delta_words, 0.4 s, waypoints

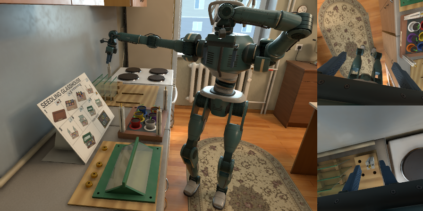R -383 394 1638, -26 97 2, 9 0 100, 44. L 268 218 921, 0 100 0, -87 0 49, 110. Base. Camera 596, 1 42 91, 100 -2 0

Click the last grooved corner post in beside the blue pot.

R left 1 down 67 near 4 tipaway 0 L right 0 B500500500
